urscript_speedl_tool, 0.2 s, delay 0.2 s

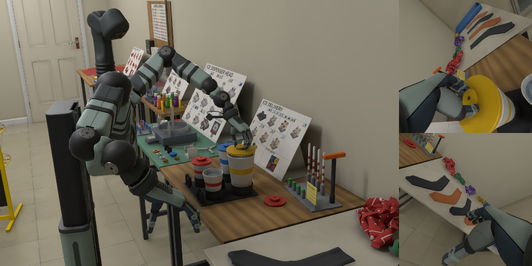R -83 489 855, 0 100 0, 99 0 13, 81, tips 13 -10 103, 18 89 104, 3 90 105, -11 90 102. L 134 604 1672, 1 100 1, -73 0 68, 31, tips 13 -18 104, 18 -62 105, 4 -63 105, -10 -57 102. Base. Camera 813, -2 31 95, 100 5 0

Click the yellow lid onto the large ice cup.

speedl(in_tool([0.000, 0.000, 0.000, 0.00, 0.00, 0.00]), a=5) # right
rq_move(0) # right
set_thumb([0.000, 0.000, 0.000]) # right
set_index([0.000, 0.000, 0.000]) # right
set_middle([0.000, 0.000, 0.000]) # right
set_ring([0.000, 0.000, 0.000]) # right
speedl(in_tool([0.003, 0.002, 0.046, 0.00, 0.00, 0.00]), a=5) # left
rq_move(205) # left
set_thumb([0.000, 0.000, 0.000]) # left
set_index([0.000, 0.000, 0.000]) # left
set_middle([0.000, 0.000, 0.000]) # left
set_ring([0.000, 0.000, 0.000]) # left
set_base([0.000, 0.000, 0.00])
